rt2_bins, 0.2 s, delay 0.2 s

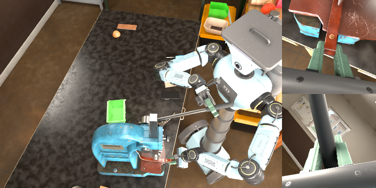R 343 137 600, 27 93 25, 34 -33 88, 23. L 525 102 82, 53 -36 -77, -55 -84 1, 19. Camera 797 441 1537, -20 -50 -84, -87 48 -8

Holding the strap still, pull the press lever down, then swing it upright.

0 120 133 101 116 110 129 255 128 128 128 128 128 128 255
